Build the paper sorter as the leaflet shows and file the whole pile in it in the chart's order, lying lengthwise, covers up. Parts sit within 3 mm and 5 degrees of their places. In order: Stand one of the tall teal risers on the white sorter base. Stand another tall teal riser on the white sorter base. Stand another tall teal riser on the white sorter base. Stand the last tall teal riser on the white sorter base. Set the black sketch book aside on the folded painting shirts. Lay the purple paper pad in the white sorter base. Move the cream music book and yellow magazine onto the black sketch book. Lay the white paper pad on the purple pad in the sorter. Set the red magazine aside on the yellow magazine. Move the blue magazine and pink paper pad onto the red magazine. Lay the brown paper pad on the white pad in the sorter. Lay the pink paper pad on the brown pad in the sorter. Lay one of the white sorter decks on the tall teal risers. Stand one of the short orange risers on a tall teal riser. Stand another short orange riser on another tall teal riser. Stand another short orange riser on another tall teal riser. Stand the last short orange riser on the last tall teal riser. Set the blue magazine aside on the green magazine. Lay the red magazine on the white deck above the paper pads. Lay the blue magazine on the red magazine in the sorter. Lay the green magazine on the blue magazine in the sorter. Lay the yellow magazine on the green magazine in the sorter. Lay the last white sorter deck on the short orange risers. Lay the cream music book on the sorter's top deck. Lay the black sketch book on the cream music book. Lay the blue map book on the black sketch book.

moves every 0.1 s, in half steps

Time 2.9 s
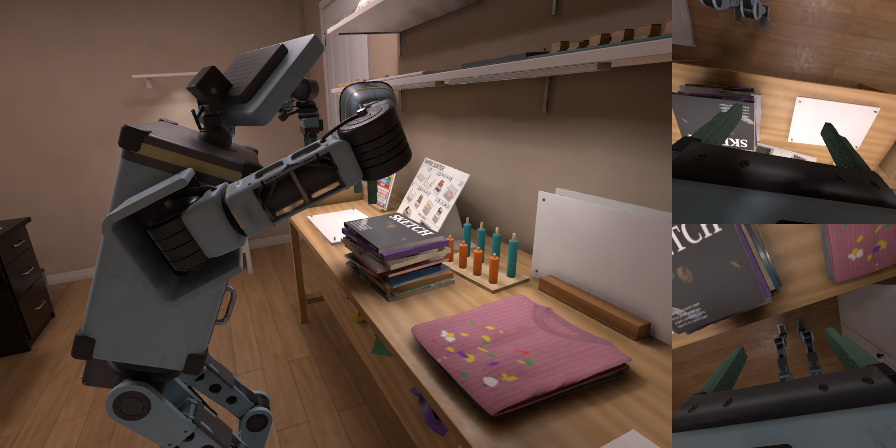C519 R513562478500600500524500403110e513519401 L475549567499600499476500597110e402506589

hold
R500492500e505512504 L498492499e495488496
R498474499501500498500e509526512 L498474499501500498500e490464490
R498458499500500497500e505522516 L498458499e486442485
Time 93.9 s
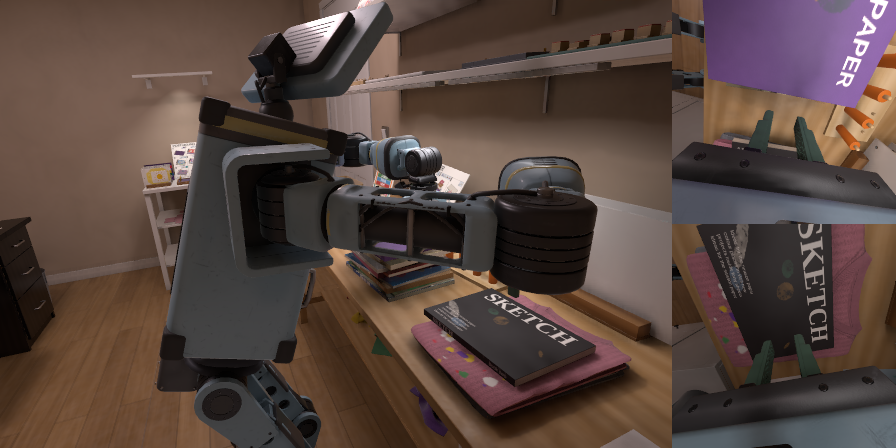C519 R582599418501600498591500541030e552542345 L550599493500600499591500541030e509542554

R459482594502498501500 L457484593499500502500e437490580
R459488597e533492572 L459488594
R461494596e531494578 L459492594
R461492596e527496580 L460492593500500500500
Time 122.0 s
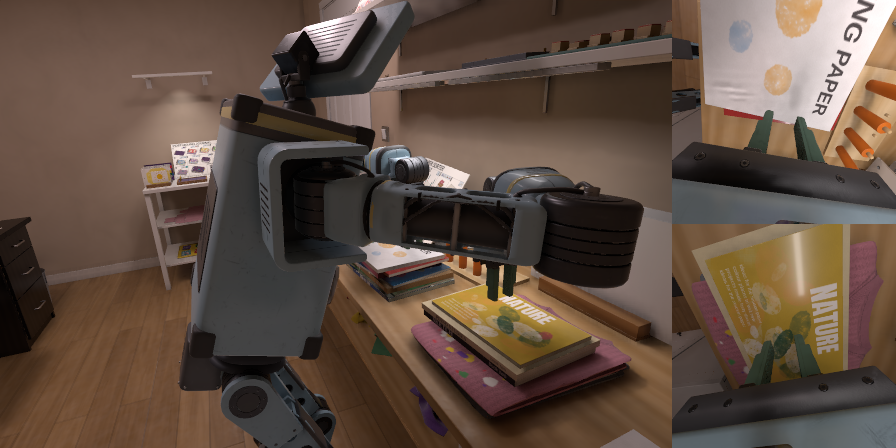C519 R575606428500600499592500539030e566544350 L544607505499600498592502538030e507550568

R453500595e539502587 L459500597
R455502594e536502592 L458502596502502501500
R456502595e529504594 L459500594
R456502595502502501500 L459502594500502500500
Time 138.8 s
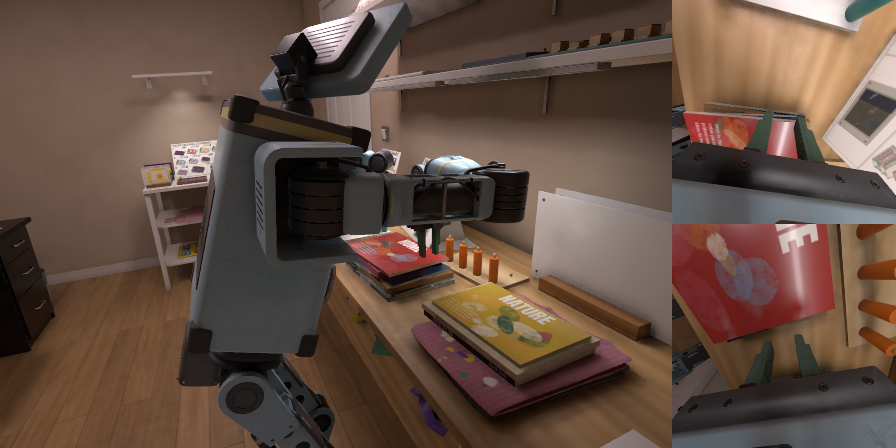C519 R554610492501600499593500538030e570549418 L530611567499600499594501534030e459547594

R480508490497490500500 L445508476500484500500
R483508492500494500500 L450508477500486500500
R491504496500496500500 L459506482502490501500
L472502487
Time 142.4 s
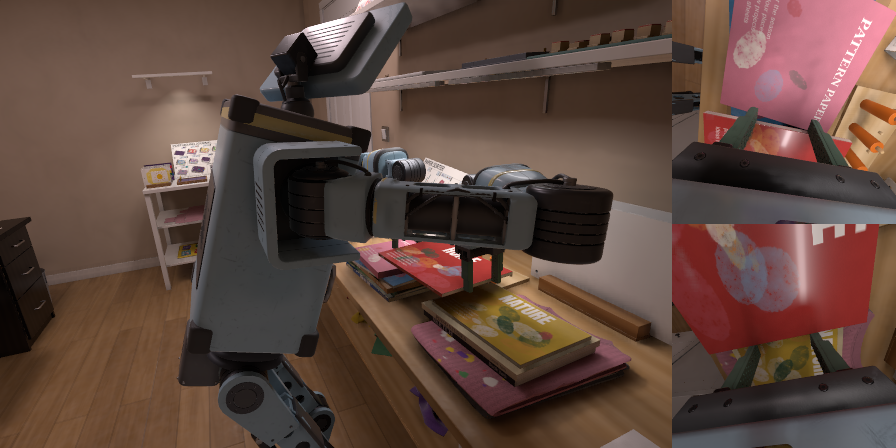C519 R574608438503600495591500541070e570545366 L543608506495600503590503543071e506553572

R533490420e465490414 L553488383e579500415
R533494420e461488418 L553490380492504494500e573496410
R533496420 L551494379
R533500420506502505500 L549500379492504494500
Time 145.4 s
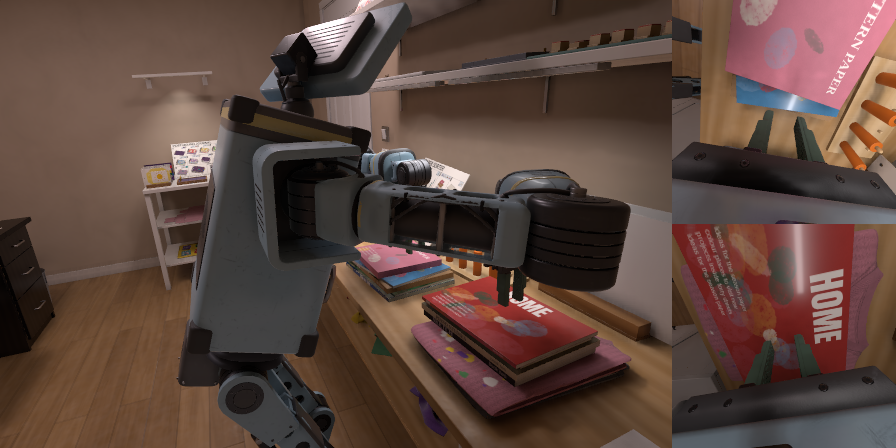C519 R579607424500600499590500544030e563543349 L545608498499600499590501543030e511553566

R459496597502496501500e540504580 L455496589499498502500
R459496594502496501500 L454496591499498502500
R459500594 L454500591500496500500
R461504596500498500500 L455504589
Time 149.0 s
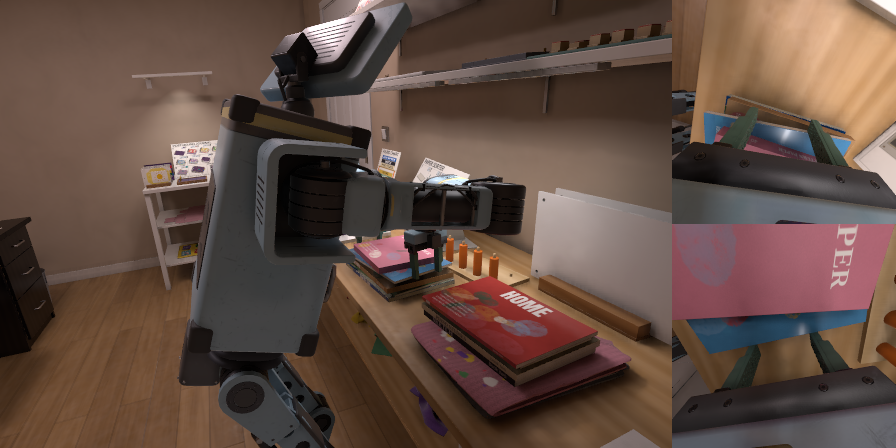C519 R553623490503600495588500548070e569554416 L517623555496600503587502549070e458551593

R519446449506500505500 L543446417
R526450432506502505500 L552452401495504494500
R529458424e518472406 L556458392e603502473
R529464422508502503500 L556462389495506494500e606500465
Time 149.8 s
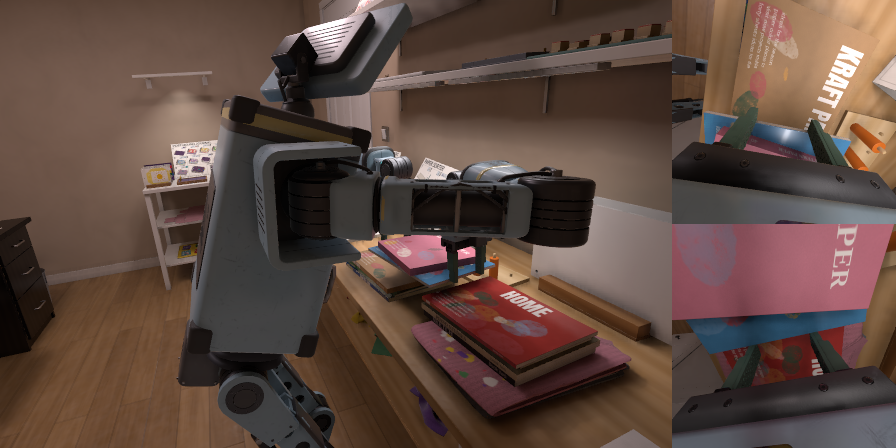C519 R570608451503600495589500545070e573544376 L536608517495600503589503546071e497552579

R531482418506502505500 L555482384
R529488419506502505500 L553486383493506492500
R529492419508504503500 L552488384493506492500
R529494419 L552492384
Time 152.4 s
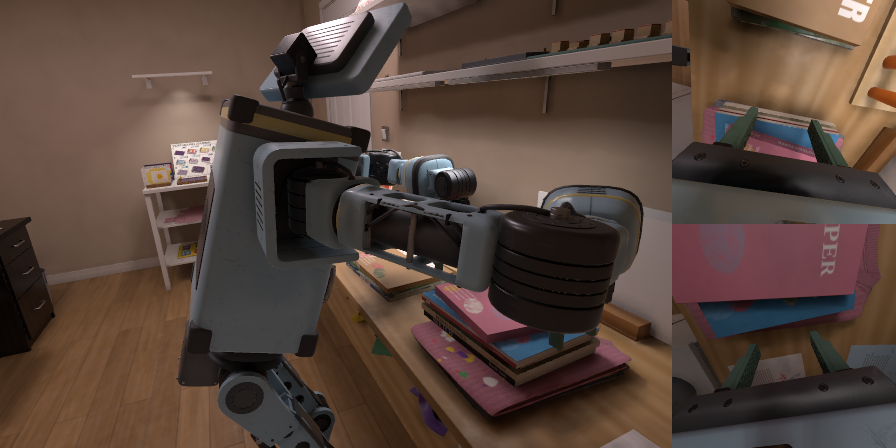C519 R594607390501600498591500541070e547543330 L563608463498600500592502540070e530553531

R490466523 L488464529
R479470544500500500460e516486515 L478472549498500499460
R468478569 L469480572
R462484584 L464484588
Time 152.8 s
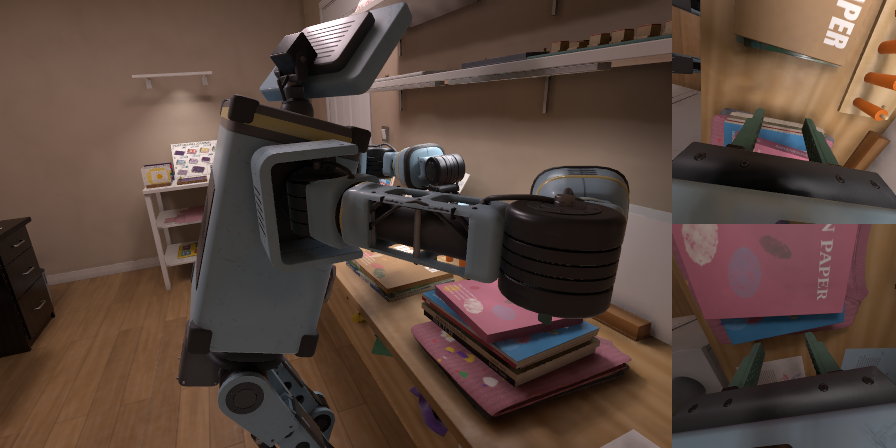C519 R589601399501600498591500541051e550540333 L558601473499600499592501540046e527551542

R457490590502502501500 L461490596500502500500e456492592
R457494593 L459494594e449492591
R456496595 L459496594e442496587
R458496596 L461498596499502502500e435498583
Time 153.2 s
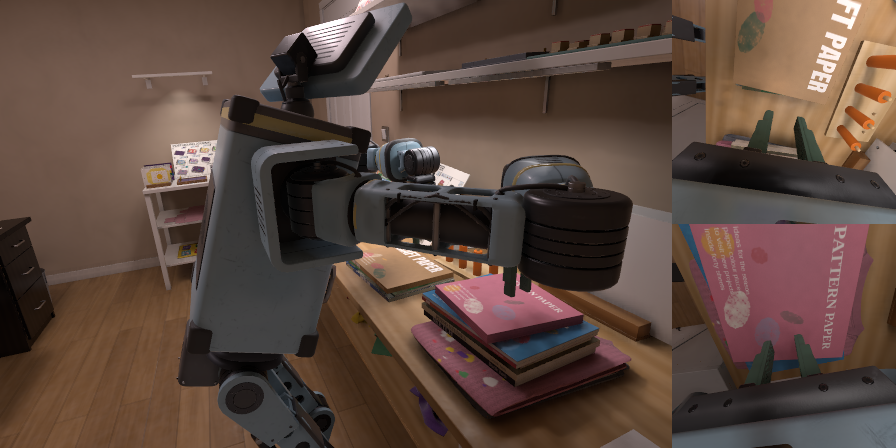C519 R580599419501600499592500540030e560540345 L549600494499600499592501539030e516550562

R459498597 L462500597
R459500597502502501500e542498584 L463500595
R461504596e537498588 L465504596500502500500
R463508595e531504591 L465508596
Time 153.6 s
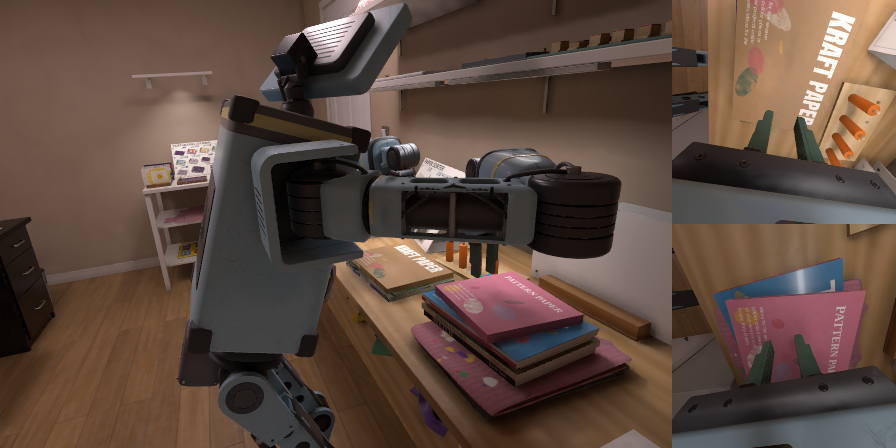C519 R571599440500600500592500539030e569540363 L541600515500600498593501538030e498549579

R462518594502500501500e526512592 L466518595
R463528592e520518593 L466530592499500502500
R464540588e513524592 L465540589499502502500
R463546585502502501500e505528589 L465544584
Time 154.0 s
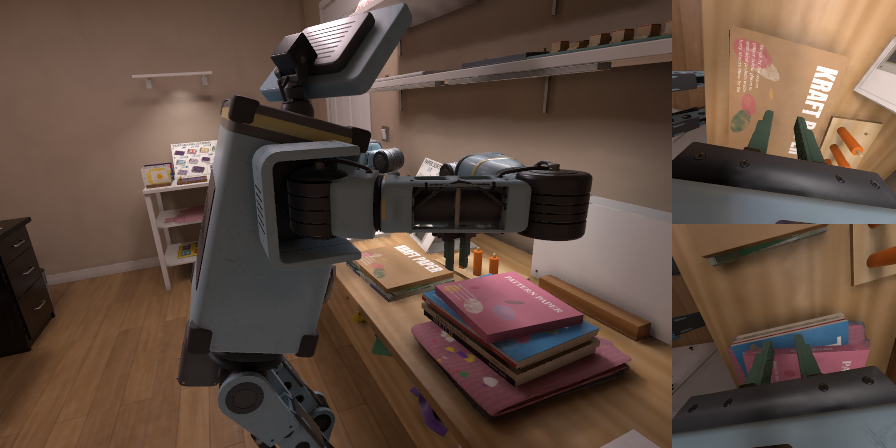C519 R563605461499600500592500539030e574544384 L533606535499600497593502537030e478550589

R461548581 L464548581
R463550580 L465552579498500499500
R465546574 L467548573
R470540563 L472540564500500500500
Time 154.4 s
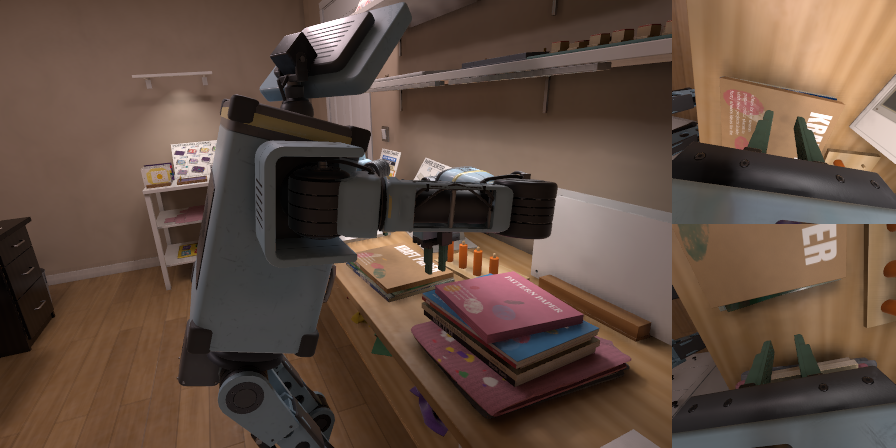C519 R554616478498600500593501538030e573551403 L525616552500600496593501537030e460551593

R480530547 L480528547
R487522530 L487520530
R494510515 L494510515
hold
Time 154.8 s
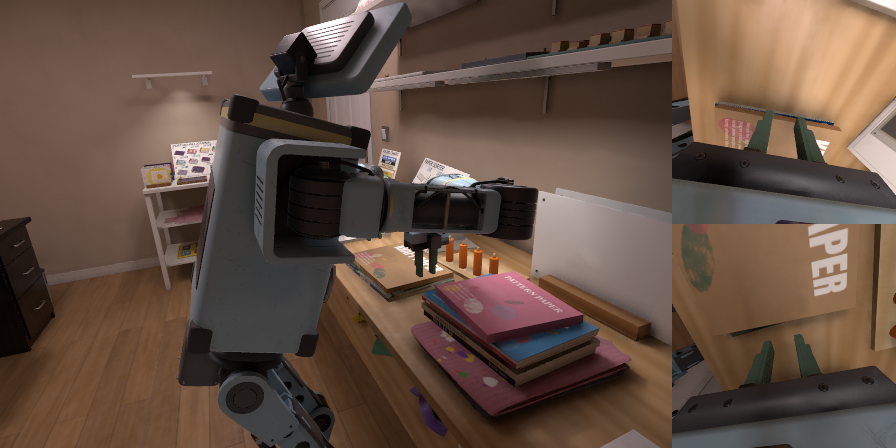C519 R551621486499600501593501538030e571555411 L521621560500600496593501537030e454551594

hold
hold
R500520500497502498540 L502520501503500502540
R499540502495502496500 L502538504508500503500
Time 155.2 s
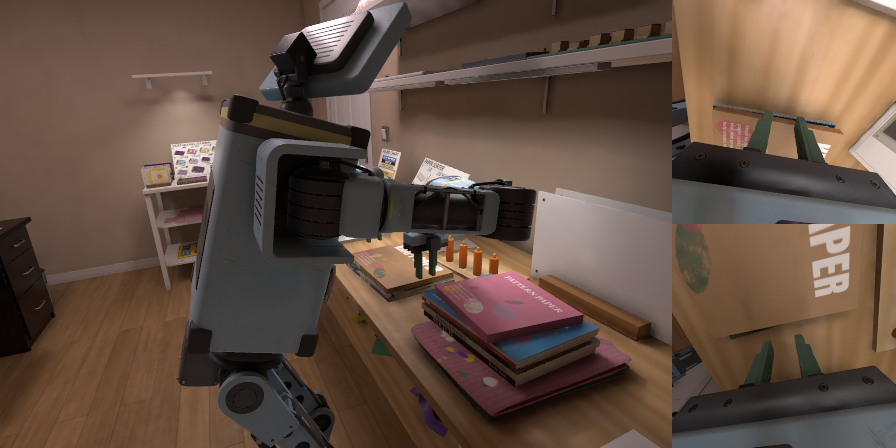C519 R550623486500600499593501537038e570555412 L522624560499600498593502537039e455551594

R499546502e494516515 L502544501
R502538504500500497500 L501538498502500501500
R499522504 L501522496
R496506505 L502508494
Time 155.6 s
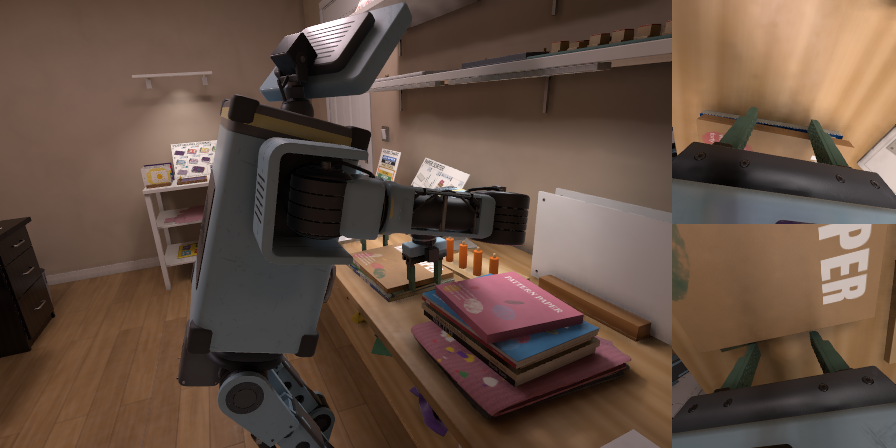C519 R550630487501600499593500537070e569558414 L522630560498600500593502537070e458554593

R497500510 L504500488
R495500516 L506500485
R492500517 L508500483
R492500517 L508500483
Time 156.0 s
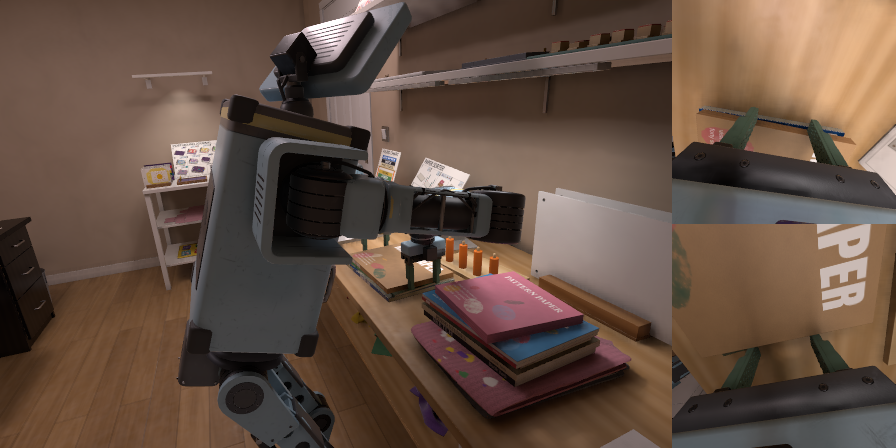C519 R550630488502600497593500536070e568559416 L522631558498600501593502538070e459555593

R491500518 L507500480
hold
hold
R491484518 L509484482
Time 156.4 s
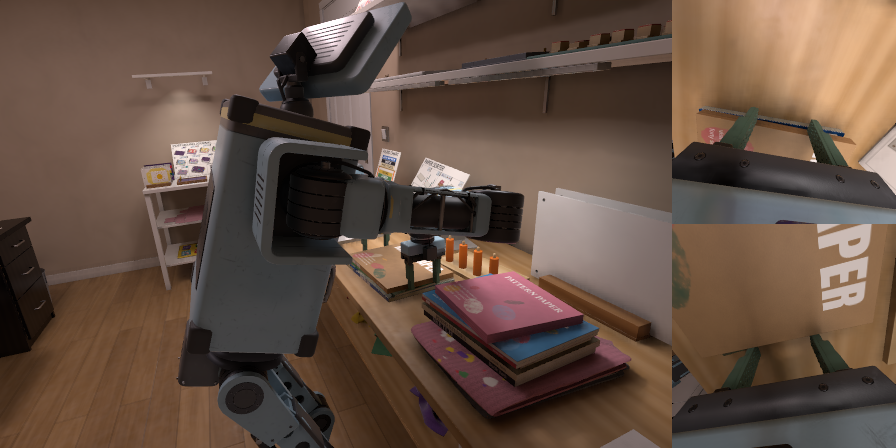C519 R550630488502600496593500536070e568559417 L522630558497600502593502538070e460555592

R488466519506502502500 L510468483494504498500e506484502
R484446518506506502500 L516448485495510496500
R479436514506510502500 L518438486494514498500
R476426515506514502500 L527428488494518498500
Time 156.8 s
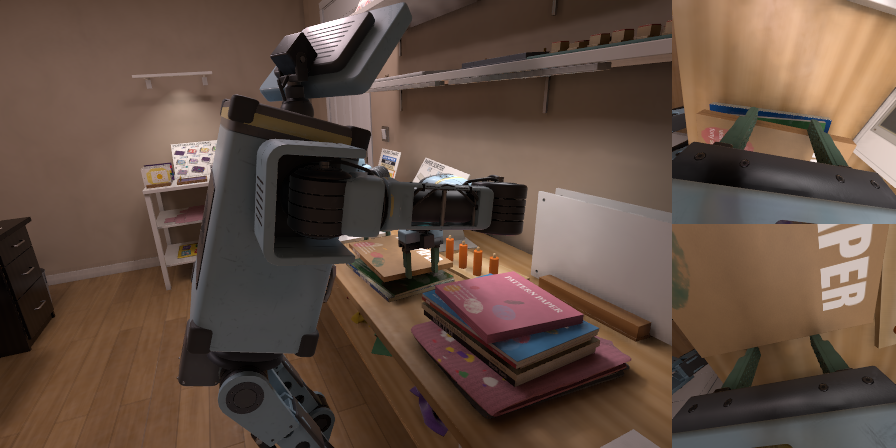C519 R548620488502600495595500531070e569555417 L525620560497600502595502532070e460552593

R477418520508518503500 L535422494494520498500
R481418526509520502500 L543422500494524498500
R486422532507520500500e498458519 L550424503494524498500
R494426538506520502500 L557430508496524499500
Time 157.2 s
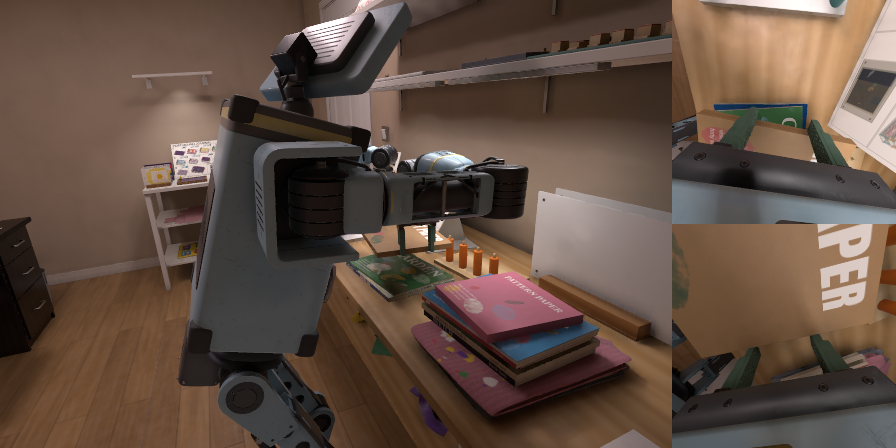C519 R546606489501600495598499517070e570547419 L532606563498600503598502519070e465547593

R499430544507520500500 L560434510496524499500
R502440544507520500500 L558442509493522500500
R505446544507516500500 L552452504493520500500
R506460539508512499500 L540464497494516501500
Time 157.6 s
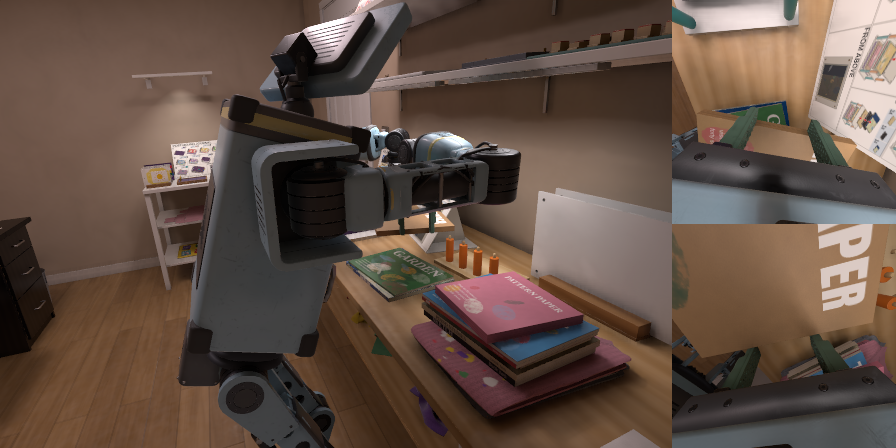C519 R547593495500600494600500502070e568541423 L545593571498600503600502503070e473544591

R505472534508508499500 L529476492494512501500
R502484527 L516488485
hold
R498492519508500499500
hold
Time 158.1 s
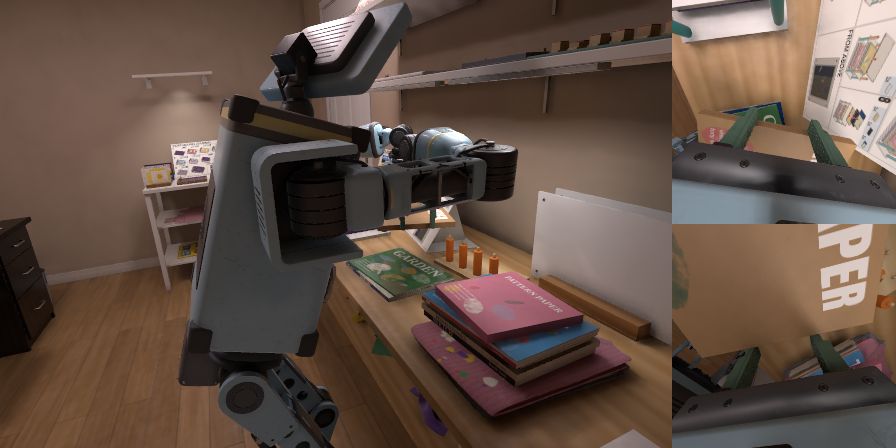C519 R548591497500600494600500499070e567539425 L548591573498600503600502501070e476543590

hold
B501502502
B502506506
B504511510
B505516513
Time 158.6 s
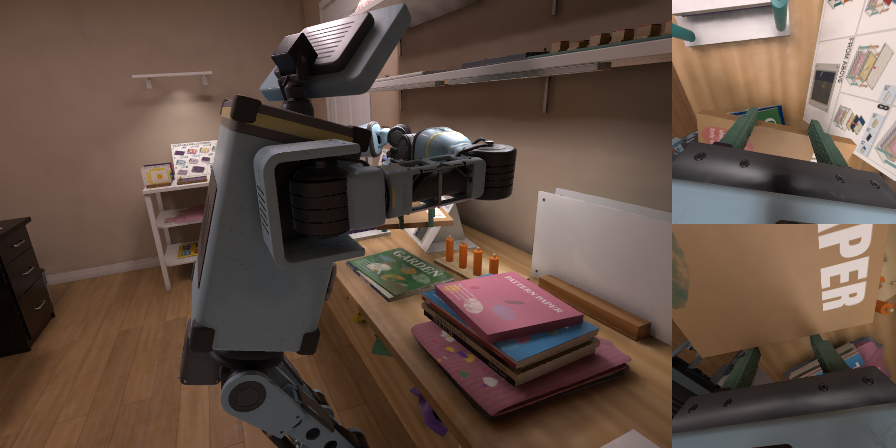C519 R547591500500600495600500501070e568539429 L546591576498600504600502502070e474543593

B506520516
B507523520
B508526523
B509530526
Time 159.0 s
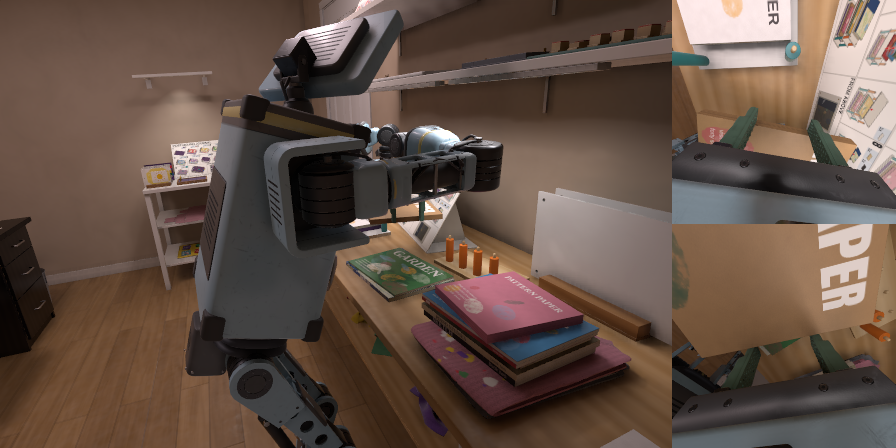C519 R544591516501600495600500507070e568539446 L538591592498600503600502508070e465543604

B510533528
B511534530
B512536531
B512537532
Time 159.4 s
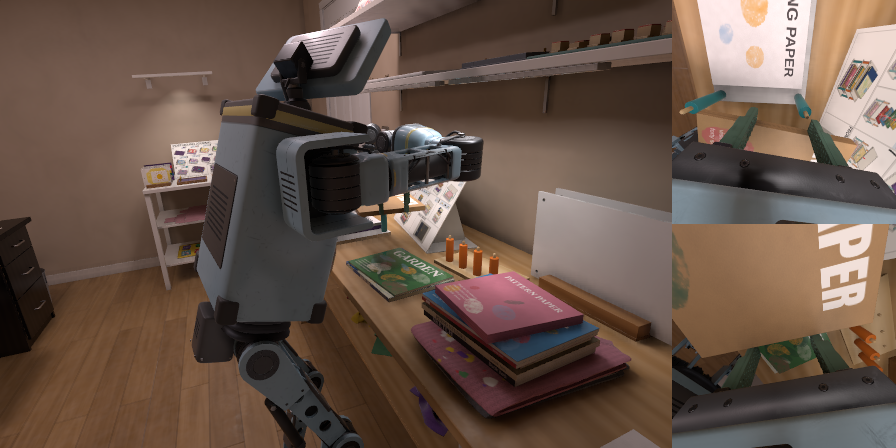C519 R536591539501600495599500516070e567539472 L524591614498600503598502517070e450543620

B511537533
B511537533
B511537532
B511536531
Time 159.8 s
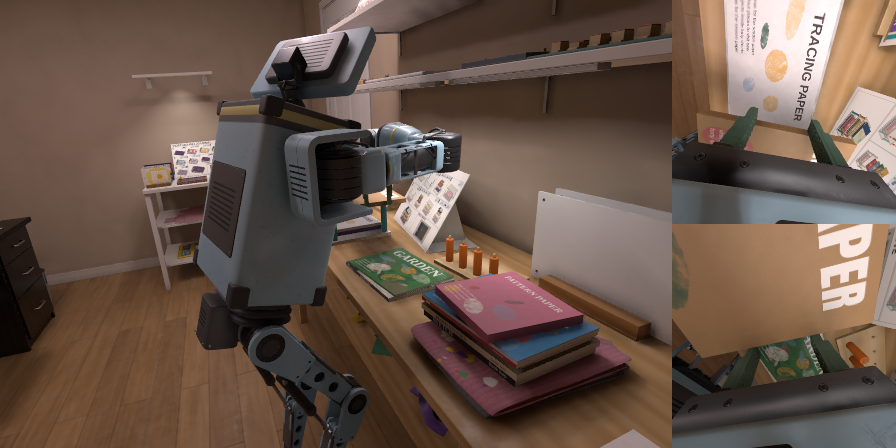C519 R526591564502600495597500526070e563539499 L506591637497600503596502527070e432543635

B511534529
B510532527
B509529525
B508526523
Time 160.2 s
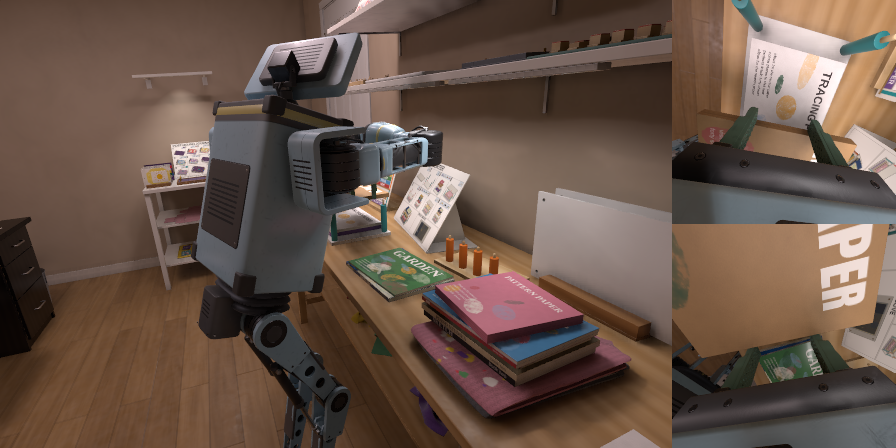C519 R515591584502600495594500534070e558539523 L489591655497600503594502535070e416543647

B507523520
B506519517
B505514513
B503510509
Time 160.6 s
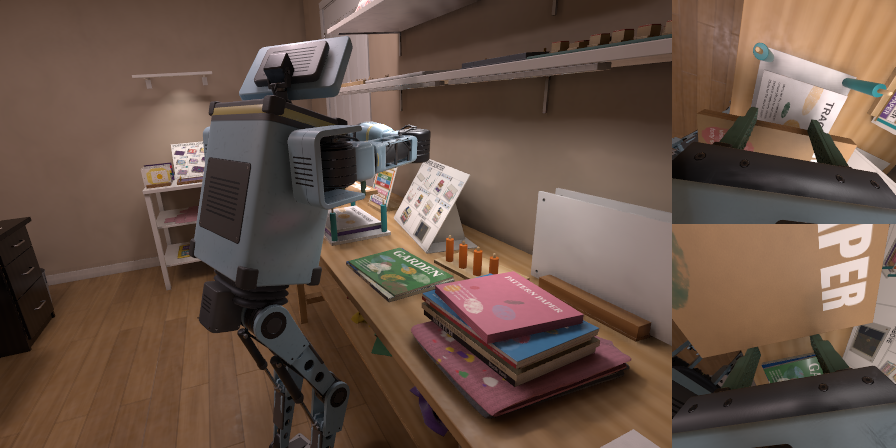C519 R507591596502600495592500539070e554539537 L478591665497600502592502540070e405543653

B502506505
hold
hold
hold
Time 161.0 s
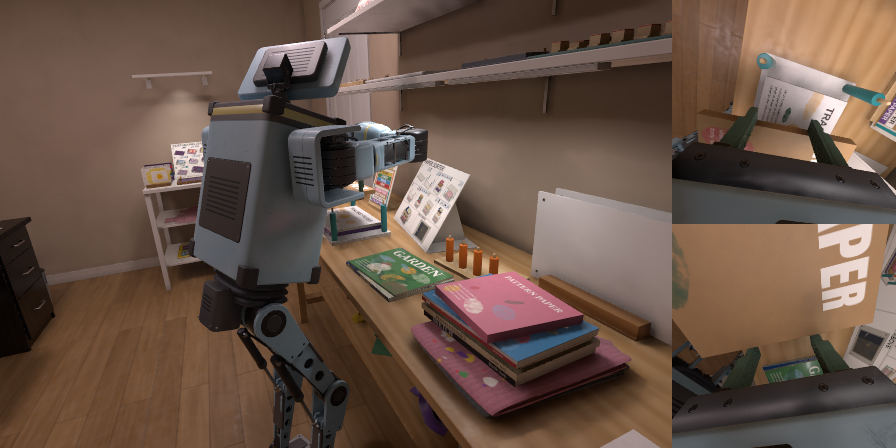C519 R506591597502600495592500540070e553539539 L476591667497600502591502541070e403543654

R492492514508500503500
hold
hold
hold
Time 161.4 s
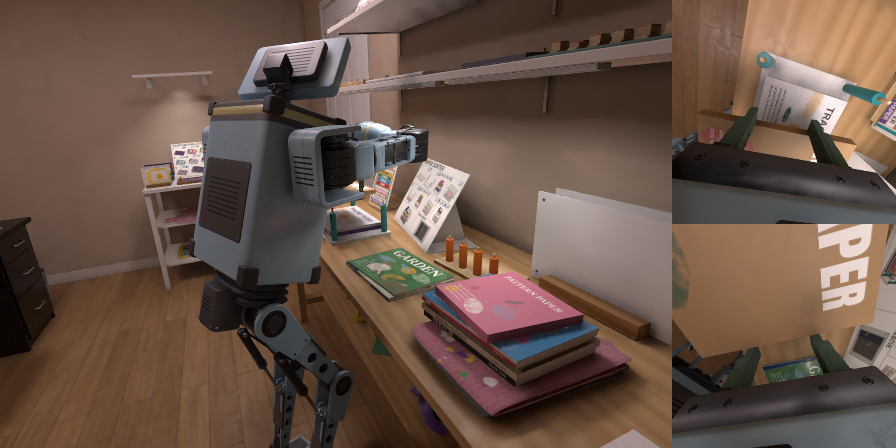C519 R506591597502600495592500540070e553539539 L476591667497600502591502541070e403543654

hold
R496496529508502503500 L520500493494506498500
R500498543508506503500 L533504510494508498500
R505502554506508502500 L545508524492512497500
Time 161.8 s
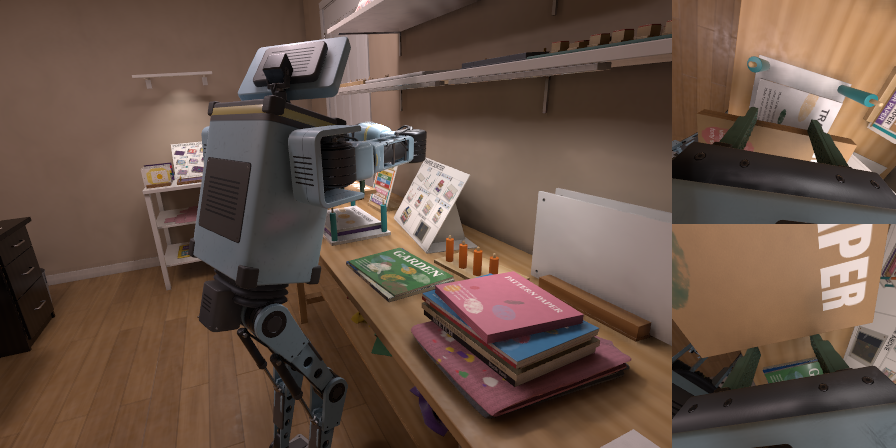C519 R508592601502600495593500537070e552540540 L479592671497600502592502538070e406544654

R505502559507510500500 L550508530492514497500
R505500556509508502500 L545506524494512498500
R502498547509506502500 L533502510494508498500
R497496530 L522500494494506498500
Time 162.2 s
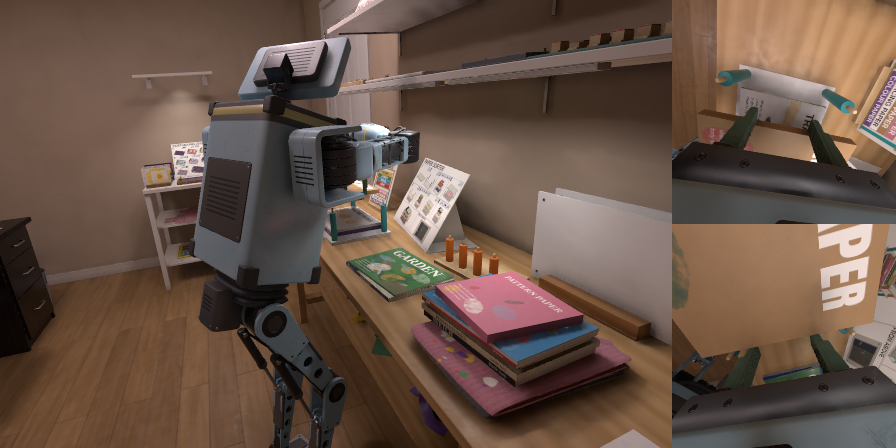C519 R510594608502600494595500532070e547541544 L485594680497600502594502534070e414544654

L516498482
R492492517
hold
R492496517 L510500477
R492508517 L510512477492504497500
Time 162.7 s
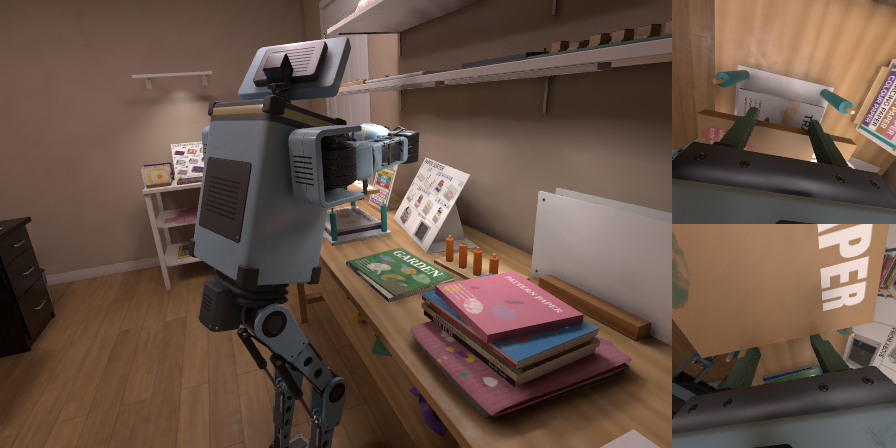C519 R510594609502600494595500532070e547541544 L485594680498600503594501534070e415544654

R491524516507500500500 L510530477
R492544517 L510548477
R492558517 L511562476
R492568517e493532502 L512574477e505526496
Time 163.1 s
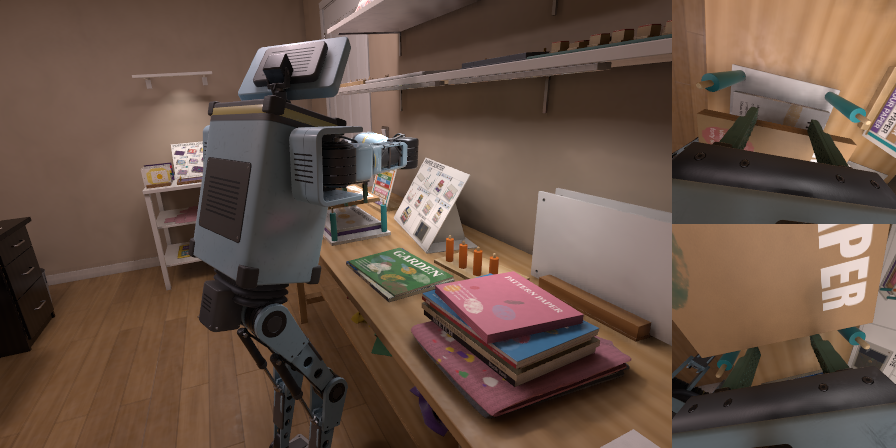C519 R510602609503600494595499532070e547546544 L485602680498600502594501534070e414549654

R492572517 L512580477e508528496
R492566517 L512572477e509528494
R492556517 L512562477
R492540517 L512546477
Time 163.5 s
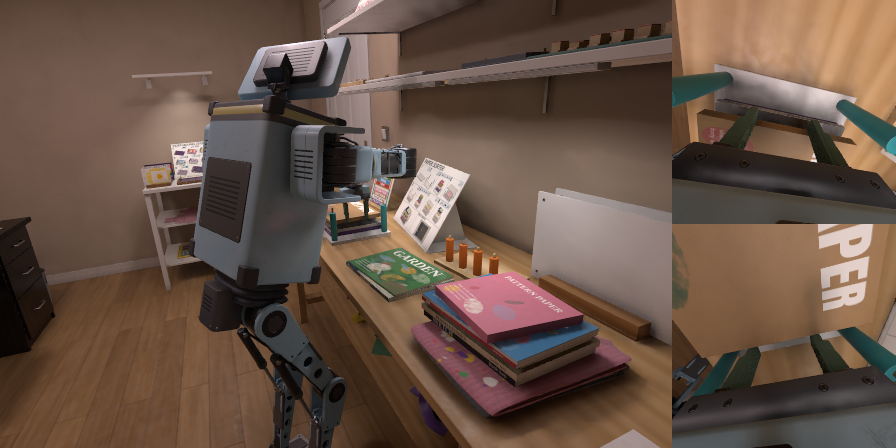C519 R510620609503600494595499533070e545554544 L485620680498600502594501534070e415554653

R491526516 L511534476
R495510514 L509516482
R497502508 L508506486
L507504488
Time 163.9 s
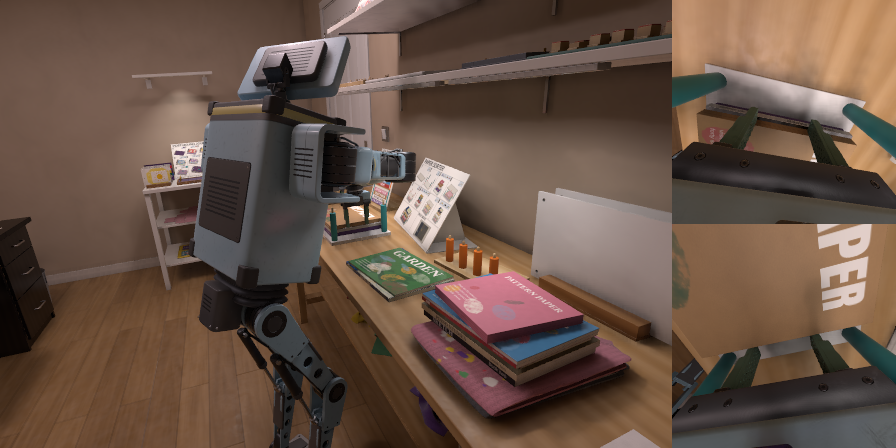C519 R510624609502600496595499533070e545556544 L485624680498600502594501534070e416556653

L507504488494504498500
hold
hold
R499500502 L504500495
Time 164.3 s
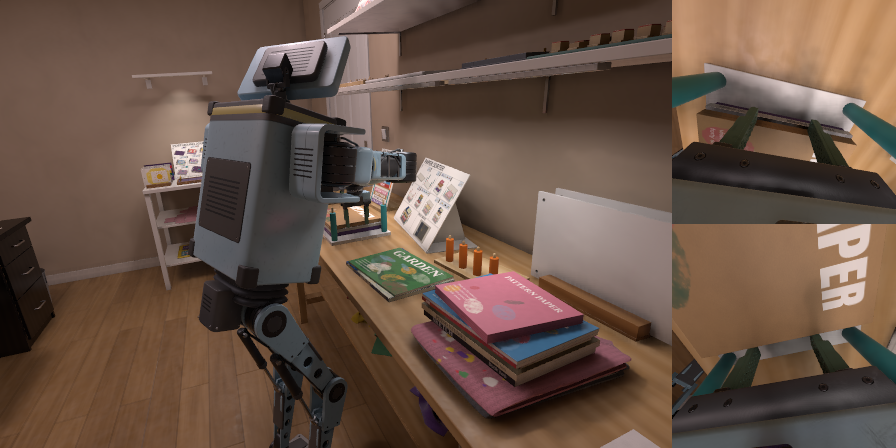C519 R510624609502600496595499532070e545556543 L485624680499600501594501534070e416556653

R502500494 L500498503
R506496489 L497492510
R507490488 L495484514
R503478490 L496472512
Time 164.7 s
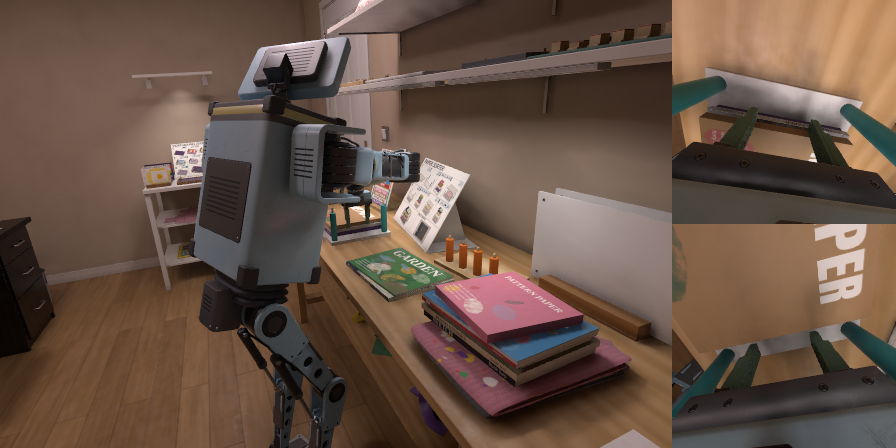C519 R511623607502600498595499532070e548556542 L485623682499600499595501532070e416556653

R502468491 L498464506
R507464488500498500500 L504462491
R514464478500498500460 L513464472500498500460
R528466463500496500500 L524468448500496500500
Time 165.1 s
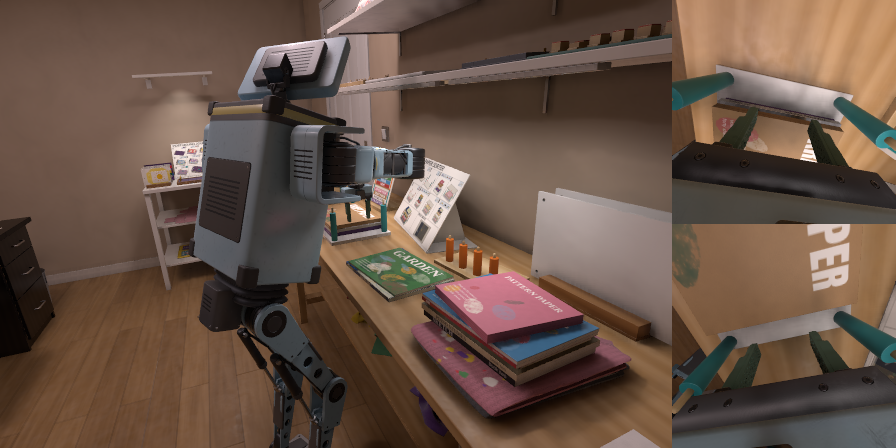C519 R512616604502600498594499533062e552553539 L485615680499600499595501533067e415553653

R539468449500494500500e548476456 L533472427500494500500e510488503
R547474438499494502500e555478444 L539476414500494500500
R553478430499494502500e558482433 L541478408500494500500
R554480425500492500500 L541482406500492500500
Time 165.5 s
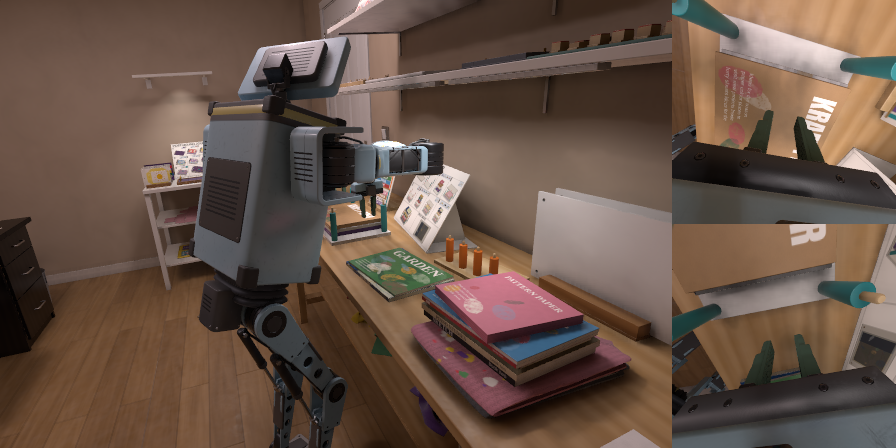C519 R522610591502600498593499537030e563548527 L494610662499600499593501537030e419551653

R551482426500492500500 L541484403500492500500
R551482426499492502500 L539484404498492499500
R551484426499492502500 L539486404498492499500
R551486423500492500500 L538488403500492500500e552498487
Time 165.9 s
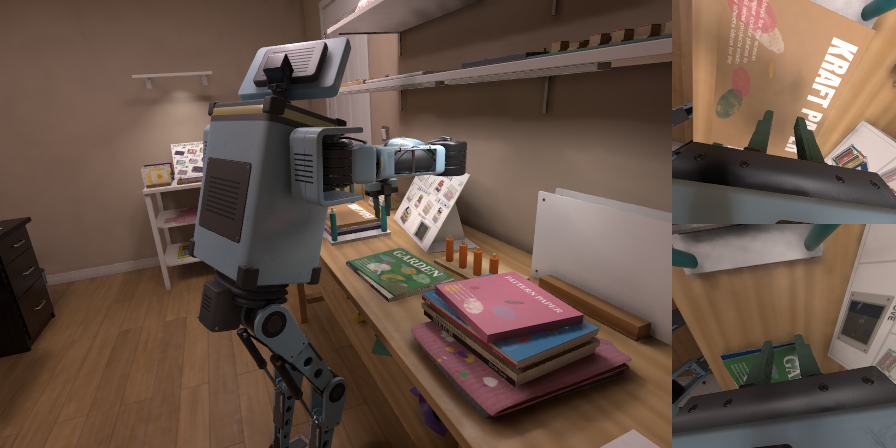C519 R534606574501600499590499543030e574546509 L503606641500600499590501543030e428553652

R549488422500492500500 L538488403500492500500e556496485
R549488422499490502500 L541488403498492499500e562498481
R548490423499490502500 L539492402497492500500
R551488426500492500500 L541490403498494499500
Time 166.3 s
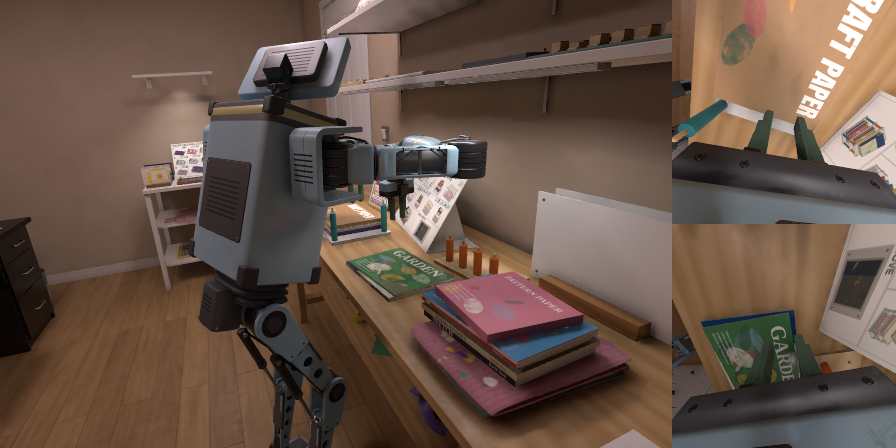C519 R545603557501600499587499550030e579544488 L512604620499600499588501548030e442552648

R552492424500492500500e506486402 L542492404498494499500
R554494425500492500500 L544494405500492500500
R554496425499492502500 L544496405500492500500
R555498427499492502500 L548498406498492499500
